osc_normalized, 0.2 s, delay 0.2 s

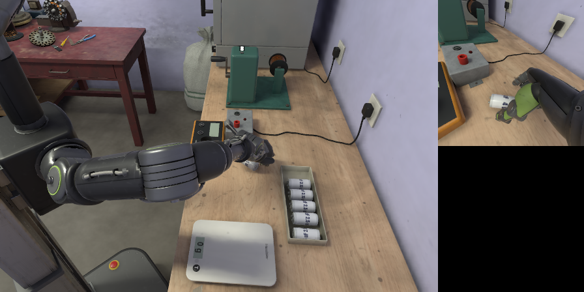R 563 -216 58, 3 47 -88, 97 -23 -8, 51, tips 16 4 113, 17 93 111, 7 50 70, -12 46 64, -26 44 58. Camera 34 -656 718, 48 56 -67, 75 -66 0

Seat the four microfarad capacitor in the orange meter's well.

[-0.001, -0.013, 0.001, 0.044, -0.041, 0.112, -0.22, 0.000, 0.000, 0.000, 0.000, 0.000, 0.000, 0.000, 0.000, 0.000, 0.000, 0.000, 0.000, 0.000, 0.000, 0.000]
